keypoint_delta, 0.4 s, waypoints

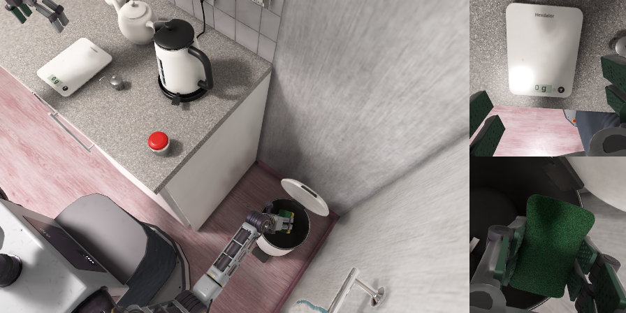R 231 1356 271, 58 80 15, 79 -51 -33, 53. L -555 643 711, 0 100 0, 95 0 -30, 112. Camera 1765, 1 92 40, 100 -1 0

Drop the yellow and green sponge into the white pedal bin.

R509528497498500497491508496 L500500500
